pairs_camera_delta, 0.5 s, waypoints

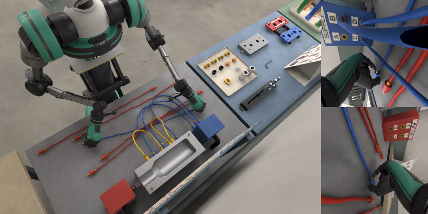R -386 189 1048, -69 55 48, 40 84 -38, 15, tips 15 26 124, 16 67 126, 7 45 70, -10 40 62, -22 40 57. L 249 -1 1220, 53 13 84, -40 -83 38, 15, tips 15 -26 124, 15 -68 125, 7 -43 70, -10 -41 62, -21 -40 56. Base. Camera 1068, 10 -45 -89

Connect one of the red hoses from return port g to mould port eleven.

R: position x=+41 y=-26 z=-95 rotation rx=+0.5 ry=-2.4 rz=-5.0 grip=+1 thumb thumb_x=+0 thumb_y=+0 thumb_z=+0 index index_x=+1 index_y=-1 index_z=+0 middle middle_x=+0 middle_y=-1 middle_z=+4 ring ring_x=+0 ring_y=+0 ring_z=+3 little little_x=+1 little_y=-1 little_z=+3 | L: position x=+12 y=-76 z=-80 rotation rx=+0.2 ry=-1.6 rz=-3.4 grip=+1 thumb thumb_x=+0 thumb_y=+1 thumb_z=+0 index index_x=+0 index_y=+0 index_z=+0 middle middle_x=-1 middle_y=+0 middle_z=+3 ring ring_x=+0 ring_y=+1 ring_z=+4 little little_x=+1 little_y=+1 little_z=+4 | base forward=+0 left=+0 turn_left=+0.0
